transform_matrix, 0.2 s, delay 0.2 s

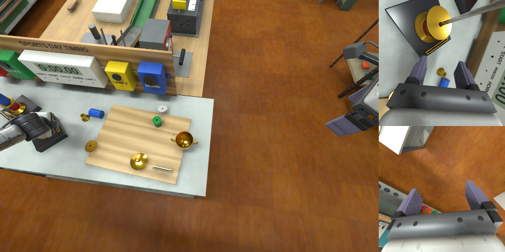R 441 -329 1295, 6 6 -100, 75 -66 1, 94. L 464 626 985, 40 47 -79, 86 9 49, 60. Base. Camera 220 6 1625, 42 4 -91, 10 -99 0
right matrix: 0.658 0.750 0.062 0.441 0.748 -0.661 0.059 -0.329 0.085 0.007 -0.996 1.295; gripper: 0.094
left matrix: -0.306 0.865 0.399 0.464 0.876 0.092 0.473 0.626 0.372 0.494 -0.786 0.985; gripper: 0.060
base: 0.000 0.000 0.000

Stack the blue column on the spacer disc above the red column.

right matrix: 0.658 0.750 0.062 0.441 0.748 -0.661 0.060 -0.329 0.086 0.007 -0.996 1.295
left matrix: -0.809 0.488 0.328 0.488 0.587 0.638 0.498 0.599 0.034 0.595 -0.803 0.976
